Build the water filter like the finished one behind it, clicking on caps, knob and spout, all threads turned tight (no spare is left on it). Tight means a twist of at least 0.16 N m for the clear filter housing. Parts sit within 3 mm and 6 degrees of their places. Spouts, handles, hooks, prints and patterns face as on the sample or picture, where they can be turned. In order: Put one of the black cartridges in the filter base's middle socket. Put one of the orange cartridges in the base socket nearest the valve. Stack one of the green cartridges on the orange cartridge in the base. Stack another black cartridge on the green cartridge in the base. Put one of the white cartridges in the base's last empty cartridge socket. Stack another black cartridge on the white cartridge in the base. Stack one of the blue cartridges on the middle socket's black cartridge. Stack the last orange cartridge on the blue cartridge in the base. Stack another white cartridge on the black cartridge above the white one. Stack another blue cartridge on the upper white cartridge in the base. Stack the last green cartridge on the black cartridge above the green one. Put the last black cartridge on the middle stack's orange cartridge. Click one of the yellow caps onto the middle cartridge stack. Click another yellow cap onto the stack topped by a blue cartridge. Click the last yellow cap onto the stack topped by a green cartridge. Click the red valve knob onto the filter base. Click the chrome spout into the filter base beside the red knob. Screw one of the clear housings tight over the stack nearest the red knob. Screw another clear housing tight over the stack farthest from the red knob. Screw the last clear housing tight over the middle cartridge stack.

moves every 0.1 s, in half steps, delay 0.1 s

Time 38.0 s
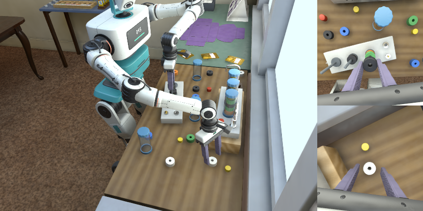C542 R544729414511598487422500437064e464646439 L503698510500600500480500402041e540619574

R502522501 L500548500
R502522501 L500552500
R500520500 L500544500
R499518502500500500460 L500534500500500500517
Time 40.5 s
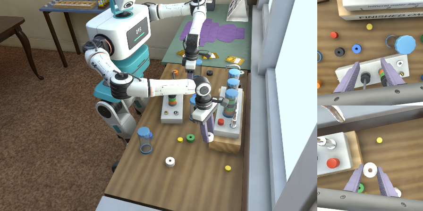C542 R540708431515598489442500418041e456635433 L531705518496600500480499402064e546625590

R474460595502474501500 L580512559e509504559
R476460599502474501500 L572514568502500501500e508510566
R475466600502474501500 L557524581503500504500e504512573
R475468600502472501500 L547526586
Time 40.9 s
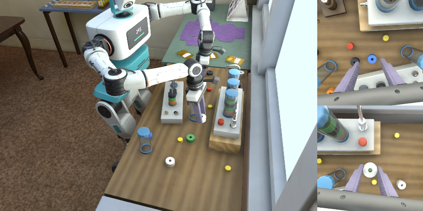C542 R534699451517598493460500408041e452630431 L548708532493600501480500402064e548627603

R474476602502472501500 L537528591501500503500
R474482602499474502500 L532528592
R474490604501474503500 L532530592501500503500
R475494605502472501500 L532530592503500504500
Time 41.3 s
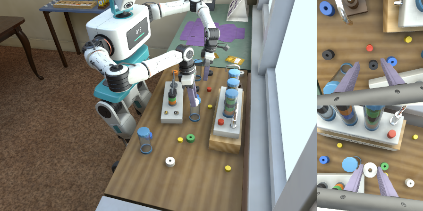C542 R528694474517598496480499402041e454627432 L556714552491600501480499402064e547630621

R474498604502474501500 L531530594
R474500604500474500500 L531528594501500503500
R474500604500472500500 L530530591501500503500e476506557
R474500604502472501500 L531530590503498504500
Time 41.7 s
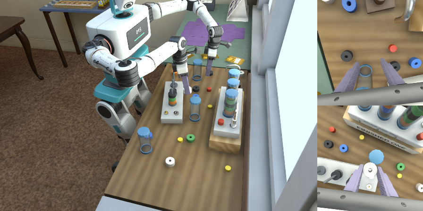C542 R522694497518598499500499400041e462626437 L563721573488599502480499402064e543634637

R474500604502474501500 L528526579
R474500604502474501500 L522526564501500503500
R474500604502474501500 L516522543
R474500604503474499500 L507516524
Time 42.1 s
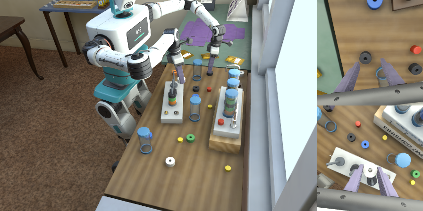C542 R516694520517599503521500402041e473625447 L568727589486599502480499402064e538636646

R474500604501472498500 L502508508
R475500600500472500500
R477502590502478501500 L500500500
R481506574502482501500
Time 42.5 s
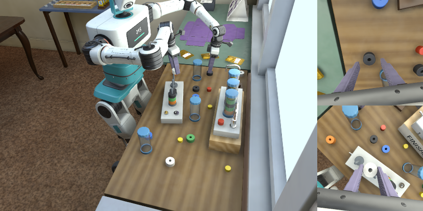C542 R510694542516599506540499408041e484624462 L569728591486599502480500402064e538636647

R487508550501486498500
R494510528501492498500
R496506512502496501500
R498502504
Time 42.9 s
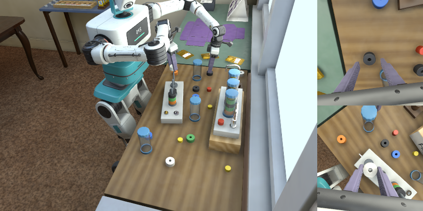C542 R508696552516598508548500412041e488625471 L569728591486599502480500402064e538636647

hold
R500500500
hold
R502506501 L502502501
R502516501 L502506501
R502530501e503508504 L502510501
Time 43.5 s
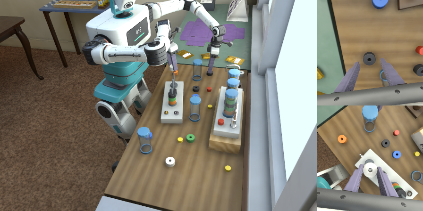C542 R508696552515598509548500412041e488626471 L569728591486599502480500402064e538636647

R500544500 L502512501
R500560500 L500514500
R500572500 L500516500
R500574500 L502518501
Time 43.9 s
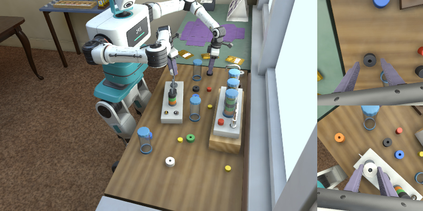C542 R508706552515598509548500412041e489630472 L569731591486599502480500402064e538637647

R500566500 L502518501
R500552500 L500516500
R500538500500500500517 L500514500500500500460
R500522500 L500510500500500500460
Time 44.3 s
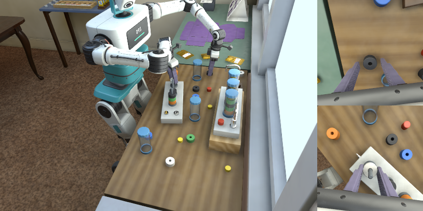C542 R508720552515598509548500412041e489637473 L569735591486599503480500402064e538639646

R500510500 L500508500500500500460
L500504500500500500460
L500502500500500500460
hold
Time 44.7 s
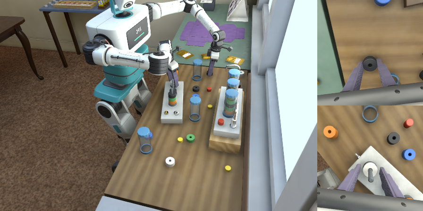C542 R508723552515598509548500412058e490639474 L569736591486599503480500402040e539639645

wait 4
R500490500 L500492500
R500476500500502500500 L499480497
R500454500500510500500 L495464484
R499432497500520500506 L492454468
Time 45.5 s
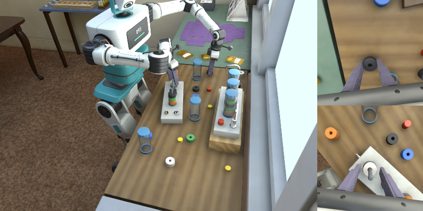C542 R508720552515598508546500411058e490638473 L569734591486599503480500402040e538639646

R499414490500528500500 L489456453
R497406480500532500500 L486462442
R490416456500534500500 L485468435
R485432431499536502500 L482472436
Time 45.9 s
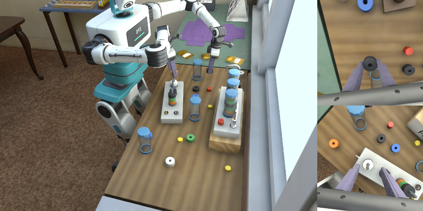C542 R507701549517598505526500404064e489628472 L566724580486599503480500402040e541636642

R482458411499536502500 L481472435
R480482398499534502500 L477472438
R477496395499534502500 L470472443e513478459
R477500395499536502500 L462470448
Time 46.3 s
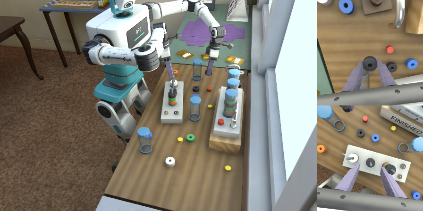C542 R503693529518598501500501400064e480622457 L562718566486599503480500402040e544634633

R477500395498536499500 L455468457
R477500395498536499500e423496429 L448466465
R476506396499536502500e419502436 L442468473
R474510397499534502500e413510442 L439468483
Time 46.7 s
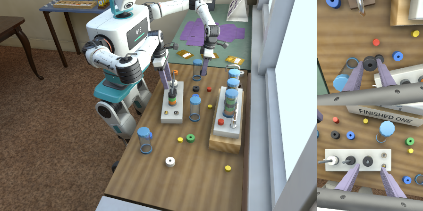C542 R498693505518598496472501404064e464623439 L551711557487599503480500402040e546629627

R467522401499534502500e409518449 L437470491
R462532407497536501500e410522456 L435470494
R457546415497536501500e414528465 L434470496
R452556424499536502500e413530471 L435470494
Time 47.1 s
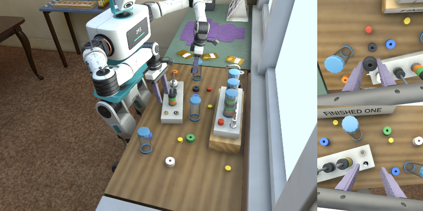C542 R491699484515598491447501415064e443627427 L537705555487599502480500402040e546626627

R448564431500534500500 L435470494
R447568438498534499500 L434470496
R447570442497536501500 L435472494
R448570445499534502500 L435474494
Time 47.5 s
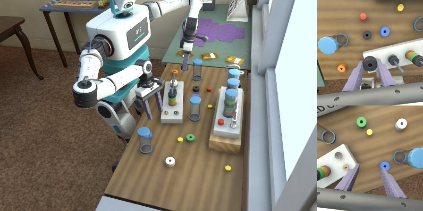C542 R480713469512598488427501432064e424634422 L523698554487599502480500402040e545622626

R455562448500530500500 L435480494
R464552458498526499500 L438488496
R476540473498518499500 L458500498
R487526486500510500500 L479510498
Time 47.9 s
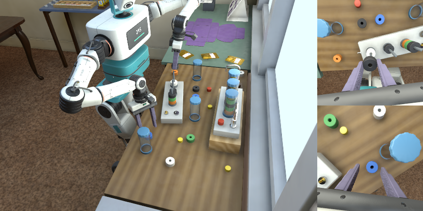C542 R471726459509598485414500449064e410640422 L509694553487599503480500402040e546619621

R496512495 L491510500
hold
L500500500
hold
hold
